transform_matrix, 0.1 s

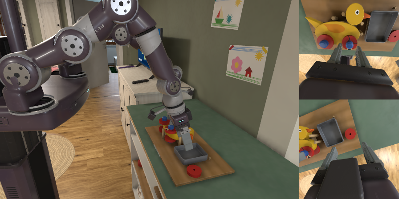R 545 -148 162, 31 -1 -95, 7 -100 3, 80. L 532 53 142, -1 1 -100, 6 -100 -1, 43. Base. Camera 375 -718 545, 6 93 -36, 100 -7 0
right matrix: 0.950 0.068 0.306 0.545 0.075 -0.997 -0.011 -0.148 0.304 0.034 -0.952 0.162; gripper: 0.080
left matrix: 0.998 0.064 -0.014 0.532 0.064 -0.998 0.006 0.053 -0.014 -0.007 -1.000 0.142; gripper: 0.043
base: 0.000 0.000 0.000

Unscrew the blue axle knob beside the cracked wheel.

right matrix: 0.950 0.067 0.305 0.544 0.074 -0.997 -0.012 -0.148 0.303 0.034 -0.952 0.161
left matrix: 0.998 0.064 -0.011 0.532 0.064 -0.998 0.004 0.053 -0.010 -0.005 -1.000 0.120
